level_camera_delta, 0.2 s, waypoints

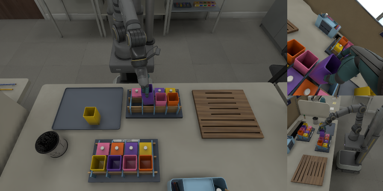R 11 532 378, 15 99 0, 1 0 -100, 29, tips 12 10 104, 12 67 105, 6 38 53. Base. Camera 694, -1 83 55, 100 1 0

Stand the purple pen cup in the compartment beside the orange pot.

R499504498500500500485t502521496i503478495m500500500 B500500500
